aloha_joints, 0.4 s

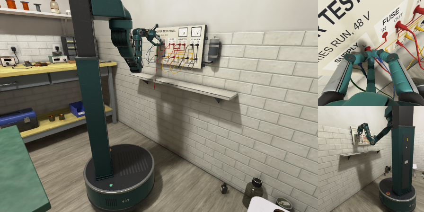R joints -63 46 122 -36 -78 157, 461 389 1117, 84 10 -53, -36 -63 -69, 1, tips 0 -6 151, 8 5 152, -9 5 152. Torso joints 518. Base. Camera -40 -1054 1133, 30 88 -37, 95 -32 1
[-1.106, 0.810, 2.122, -0.620, -1.362, 2.742, 0.01, 0.000, -0.006, 0.151, 0.008, 0.005, 0.152, -0.009, 0.005, 0.152, 0.518, 0.000, 0.000, 0.000]

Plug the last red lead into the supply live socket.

[-1.108, 0.810, 2.121, -0.622, -1.360, 2.740, 0.16, 0.000, -0.019, 0.152, 0.017, 0.010, 0.152, -0.018, 0.011, 0.153, 0.518, 0.000, 0.000, 0.000]
